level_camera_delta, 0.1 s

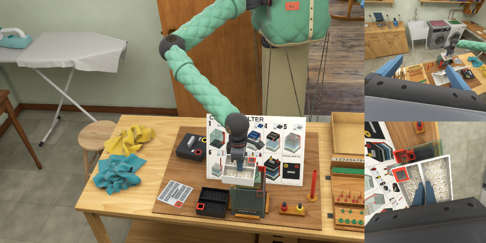R 67 1164 1062, 0 100 -6, -22 -6 -97, 6. L 610 689 1330, -48 43 -76, -80 14 59, 110. Base. Camera 1394, -9 64 76, 99 14 0

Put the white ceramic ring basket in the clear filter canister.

R505500498500500500495 L500500500 B500500500
